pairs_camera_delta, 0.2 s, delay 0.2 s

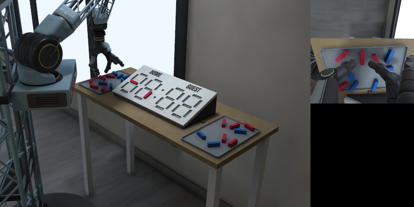R -308 -190 2171, 1 90 45, 76 -30 58, 33, tips 0 -29 176, 30 122 159, 0 27 178, -30 124 157. Base. Camera 822, 1 -90 -43

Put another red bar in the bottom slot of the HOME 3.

position x=-2 y=+5 z=+5 rotation rx=+0.4 ry=+0.0 rz=+0.0 grip=+1 thumb thumb_x=+0 thumb_y=+1 thumb_z=+0 index index_x=+0 index_y=+3 index_z=-3 middle middle_x=+0 middle_y=+0 middle_z=+0 ring ring_x=+0 ring_y=+0 ring_z=+0 | base forward=+0 left=+0 turn_left=+0.0
